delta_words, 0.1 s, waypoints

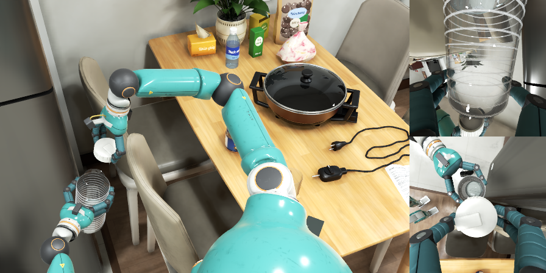R -271 885 900, -32 95 1, -57 -20 79, 61, tips 0 -42 145, 12 36 147, -12 36 147. L -324 1021 874, 24 9 97, -94 -25 25, 84, tips 0 53 145, 12 -49 147, -12 -48 147. Camera 1955, 0 68 73, 100 0 0

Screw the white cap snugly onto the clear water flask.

R left 28 down 46 near 23 tipaway 1 ccw 4 close 14t500527494i500478496m500477496 L up 2 tipaway 0 close 14t500471497i500525497m500524497
